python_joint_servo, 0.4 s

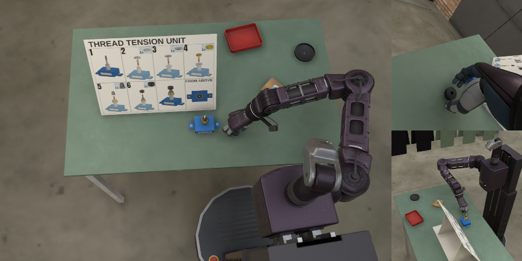R joints 86 29 -101 121 83 -44 -6, 343 64 24, 0 0 -100, -13 99 0, 37, tips 12 14 105, 20 64 105, 5 64 105, -8 34 55, -18 33 50. Torso joints 613. Base. Camera -66 281 1278, 33 -6 -94, -15 -99 0
arm.servo_j([1.498, 0.506, -1.757, 2.115, 1.453, -0.776, -0.097])
arm.gripper.move(0.037)
arm.move_thumb(0.012, 0.014, 0.105)
arm.move_index(0.020, 0.064, 0.105)
arm.move_middle(0.005, 0.064, 0.105)
arm.move_ring(-0.008, 0.034, 0.055)
arm.move_little(-0.018, 0.033, 0.050)
torso.move(0.613)
base.move(0.000, 0.000, 0.000)

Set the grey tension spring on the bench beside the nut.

arm.servo_j([1.554, 0.511, -1.722, 2.132, 1.525, -0.804, -0.096])
arm.move_thumb(0.012, 0.015, 0.105)
arm.move_middle(0.005, 0.065, 0.105)
torso.move(0.615)
